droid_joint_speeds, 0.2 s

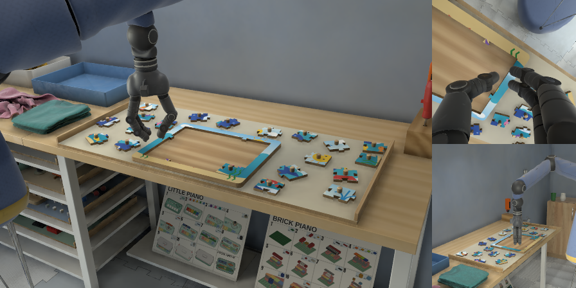R joints 105 21 -110 121 -71 5 59, 598 -6 76, 0 -1 -100, -62 78 -1, 18, tips 0 -21 177, 15 20 178, -15 19 178. Torso joints 604. Camera -133 -891 570, 67 60 -43, 65 -76 -4

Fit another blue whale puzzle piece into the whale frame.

[-0.05, -0.47, 0.10, -0.19, 0.04, 0.06, -0.12, 0.88, 0.000, 0.000, 0.000, 0.000, 0.000, 0.000, 0.000, 0.000, 0.000, 0.004]
